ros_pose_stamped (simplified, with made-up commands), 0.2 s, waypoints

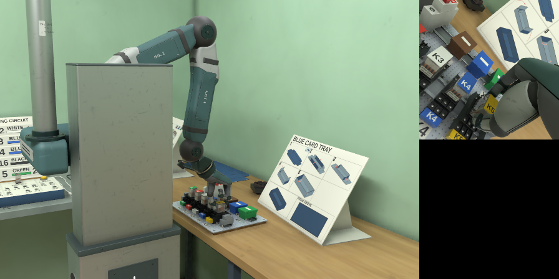R 44 -393 67, -6 -1 -100, 1 -100 1, 12, tips 15 27 124, 15 64 125, 7 45 63. Base. Camera -1087 376 556, 83 -53 -19, -53 -84 2
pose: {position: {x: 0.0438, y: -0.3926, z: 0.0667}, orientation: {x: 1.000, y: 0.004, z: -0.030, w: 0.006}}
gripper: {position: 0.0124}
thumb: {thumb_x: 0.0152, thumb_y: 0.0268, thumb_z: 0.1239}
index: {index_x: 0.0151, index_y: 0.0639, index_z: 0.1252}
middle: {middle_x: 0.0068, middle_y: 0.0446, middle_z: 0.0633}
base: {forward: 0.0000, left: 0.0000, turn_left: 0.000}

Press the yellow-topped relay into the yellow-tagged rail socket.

pose: {position: {x: 0.0437, y: -0.3927, z: 0.0685}, orientation: {x: 1.000, y: 0.005, z: -0.030, w: 0.007}}
gripper: {position: 0.0000}
thumb: {thumb_x: 0.0157, thumb_y: 0.0318, thumb_z: 0.1229}
index: {index_x: 0.0161, index_y: 0.0579, index_z: 0.1237}
base: {forward: 0.0000, left: 0.0000, turn_left: 0.001}
